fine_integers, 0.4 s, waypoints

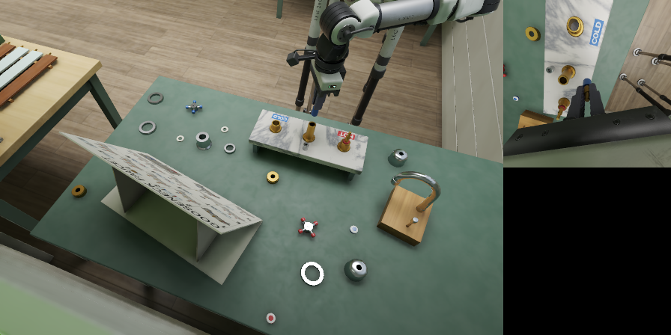R 700 25 169, 0 -1 -100, -84 -54 1, 10. Base. Camera 1284 115 719, -48 -24 -84, -44 90 0
69973,2481,16900,27487,-15057,45,1043,0,0,0

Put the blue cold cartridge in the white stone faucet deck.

75247,-6440,17653,29566,-10388,122,0,0,1,0
